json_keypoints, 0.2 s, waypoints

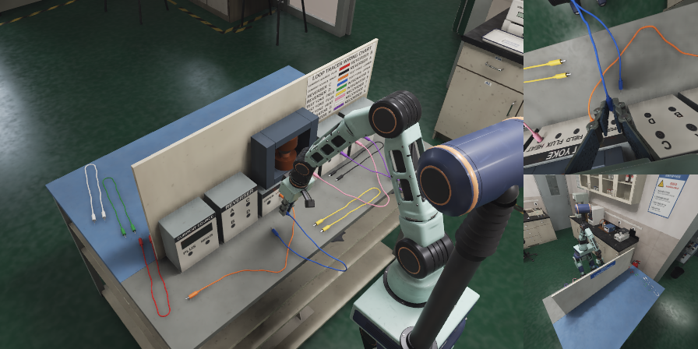R 508 -2 934, 26 0 -97, 2 100 1, 11. Base. Camera -171 751 2096, 52 -49 -70, -68 -73 0
{"arm": {"points": [476.8, -2.7, 1050.1, 507.8, -17.8, 934.1, 508.3, 13.2, 934.4]}, "base": [0.0, 0.0, 0.000]}

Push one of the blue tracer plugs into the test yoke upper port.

{"arm": {"points": [500.2, -6.6, 1019.5, 533.4, -17.1, 904.2, 533.9, 2.9, 904.3]}, "base": [0.0, 0.1, 0.000]}
